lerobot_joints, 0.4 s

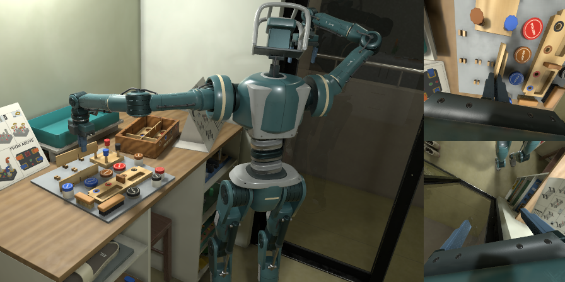R joints -7 132 43 106 -39 102 -139, 319 -267 472, 0 0 -100, 0 100 0, 110. L joints 79 111 -93 71 -82 79 -92, 164 737 137, -1 1 -100, -77 -64 0, 4. Torso joints 490. Base. Camera -1299 623 869, 87 -26 -43, -25 -97 7
{"right_j1.pos": -7.1, "right_j2.pos": 132.5, "right_j3.pos": 43.0, "right_j4.pos": 105.6, "right_j5.pos": -39.4, "right_j6.pos": 102.2, "right_j7.pos": -138.9, "right_grip.pos": 100, "left_j1.pos": 78.9, "left_j2.pos": 111.1, "left_j3.pos": -93.2, "left_j4.pos": 70.6, "left_j5.pos": -82.3, "left_j6.pos": 78.6, "left_j7.pos": -91.9, "left_grip.pos": 3, "t1.pos": 489.8, "forward.pos": 0.0, "left.pos": 0.0, "turn_left.pos": 0.0}

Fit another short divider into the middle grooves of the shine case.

{"right_j1.pos": -7.2, "right_j2.pos": 132.2, "right_j3.pos": 42.9, "right_j4.pos": 106.1, "right_j5.pos": -39.6, "right_j6.pos": 101.9, "right_j7.pos": -138.8, "right_grip.pos": 100, "left_j1.pos": 81.0, "left_j2.pos": 110.6, "left_j3.pos": -85.9, "left_j4.pos": 86.5, "left_j5.pos": -87.1, "left_j6.pos": 85.9, "left_j7.pos": -89.2, "left_grip.pos": 0, "t1.pos": 492.3, "forward.pos": 0.0, "left.pos": 0.0, "turn_left.pos": 0.0}
